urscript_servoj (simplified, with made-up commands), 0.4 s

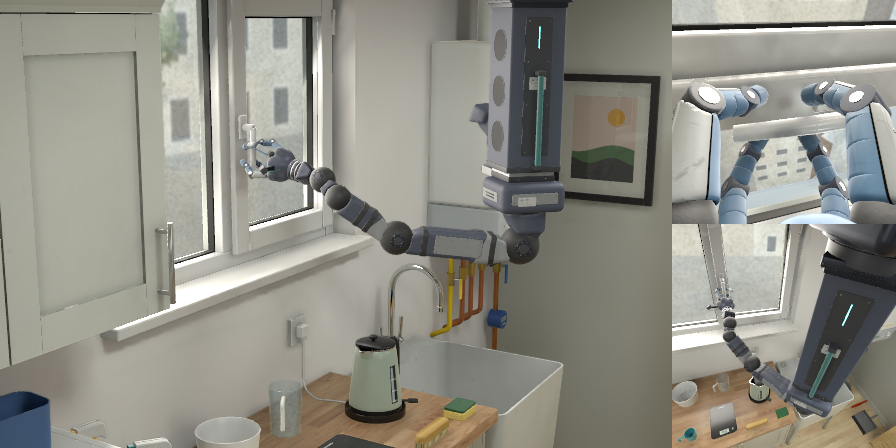R joints -80 88 48 38 -26 18, 314 697 764, 69 69 21, 40 -61 69, 46, tips 0 -31 146, 32 0 146, 0 32 146, -31 0 146. Torso joints 666. Base. Camera -2473 1057 1145, 96 -21 -20, -21 -98 0
servoj([-1.3929, 1.5358, 0.8349, 0.6687, -0.4463, 0.3205])
rq_move(176)
set_thumb([0.000, -0.031, 0.146])
set_index([0.032, 0.000, 0.146])
set_middle([0.000, 0.032, 0.146])
set_ring([-0.031, 0.000, 0.146])
set_torso([0.666])
set_base([0.000, 0.000, 0.0000])

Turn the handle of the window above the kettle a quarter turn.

servoj([-1.3915, 1.5413, 0.8207, 0.6643, -0.4405, 0.3265])
rq_move(199)
set_thumb([0.000, -0.024, 0.146])
set_index([0.024, 0.000, 0.146])
set_middle([0.000, 0.024, 0.146])
set_ring([-0.024, 0.000, 0.146])
set_base([0.000, 0.000, 0.0001])
